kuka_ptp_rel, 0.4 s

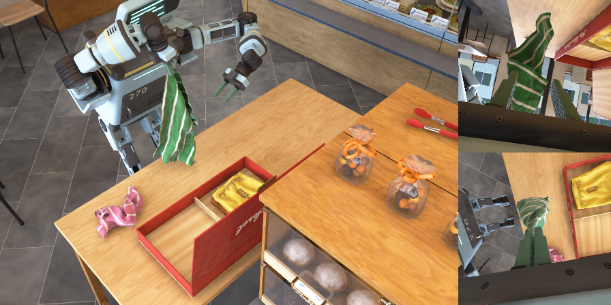R joints 160 24 -92 83 -42 98 -23, 411 -65 522, -1 25 -97, 100 0 -1, 2. L joints 122 74 -97 121 143 -51 -63, 406 181 276, 0 -87 -50, 100 0 0, 50. Torso joints 434. Base. Camera 1579 -834 1433, -54 48 -69, 68 73 -2

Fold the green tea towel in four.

R: GRIP(5.6)
